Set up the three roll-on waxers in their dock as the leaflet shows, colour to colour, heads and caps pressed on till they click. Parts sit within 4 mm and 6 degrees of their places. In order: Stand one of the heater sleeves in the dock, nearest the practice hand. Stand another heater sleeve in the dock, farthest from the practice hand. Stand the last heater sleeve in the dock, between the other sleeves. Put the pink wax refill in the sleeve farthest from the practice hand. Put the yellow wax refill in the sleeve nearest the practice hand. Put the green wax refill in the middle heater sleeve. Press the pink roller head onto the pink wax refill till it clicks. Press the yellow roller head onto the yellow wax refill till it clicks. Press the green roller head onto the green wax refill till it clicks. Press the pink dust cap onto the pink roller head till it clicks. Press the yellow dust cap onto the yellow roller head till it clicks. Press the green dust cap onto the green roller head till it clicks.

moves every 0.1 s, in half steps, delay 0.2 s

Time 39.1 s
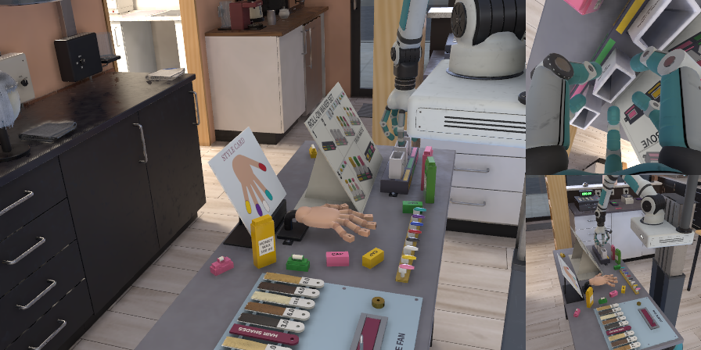C523 R600646647500600503431498572053t500465646i543486646m520527646r480529646l457486646e603493599

R511482478506578505500
R509482479503578505500
R509484479502578506500
R511484480502578506500
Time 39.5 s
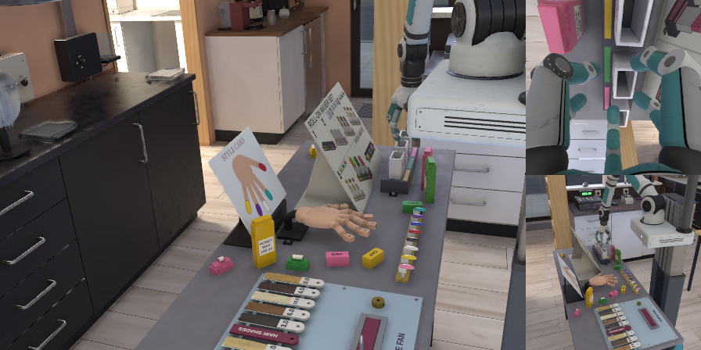C523 R602643643500600507483493598053t500465646i543486646m521528647r480528647l457486647e605488595

R512484482502580506500
R511488480499580506500
R511492478499580506500
R512496475499578506500
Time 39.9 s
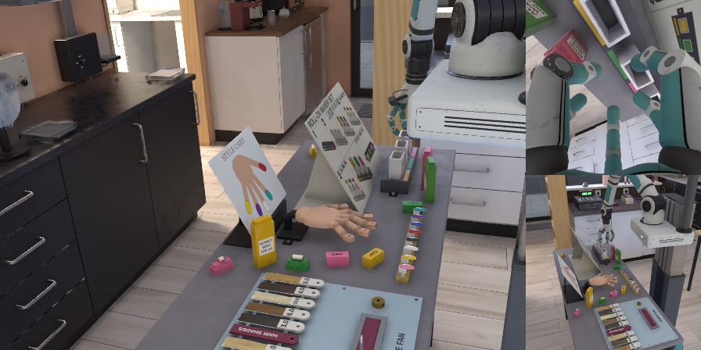C523 R604640639500600508542493591053t500465646i543486646m521528647r480528647l457486647e606485592

R512498475499578506500
R512500475496580505500
R512500475496580505500
R513502474495578503500
